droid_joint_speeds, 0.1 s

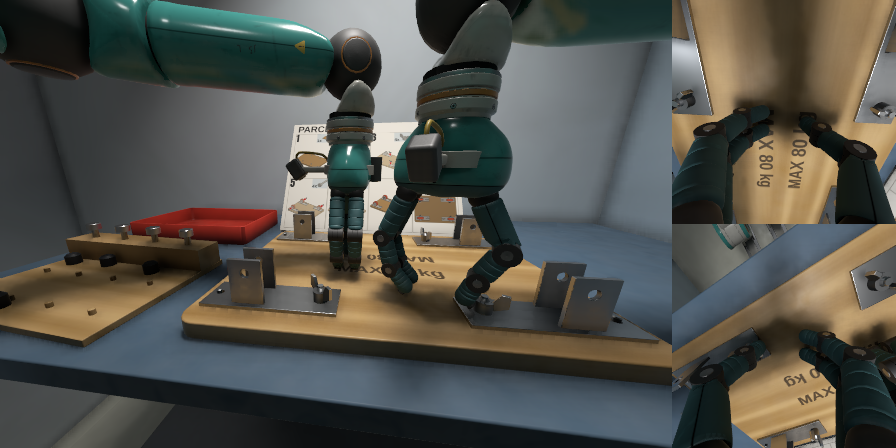R joints 106 50 -72 119 90 -89 28, 402 -58 44, 0 0 -100, 44 90 0, 37, tips 0 -29 146, 12 24 146, -12 25 147. L joints 109 43 -76 96 -89 87 77, 494 34 35, 0 0 -100, 100 1 0, 33, tips 0 26 145, 12 -24 147, -12 -24 146. Torso joints 399. Base. Camera 189 12 155, 96 12 -25, 13 -99 0

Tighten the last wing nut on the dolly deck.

[-0.05, 0.11, 0.01, -0.09, -0.01, 0.01, -0.21, 0.75, 0.000, 0.019, 0.003, 0.000, 0.000, 0.000, 0.000, 0.000, 0.000, 0.00, 0.01, 0.00, 0.01, 0.00, 0.00, 0.01, 0.70, 0.000, 0.000, 0.000, 0.000, 0.000, 0.000, 0.000, 0.000, 0.000, 0.000, 0.000, 0.000, 0.00]
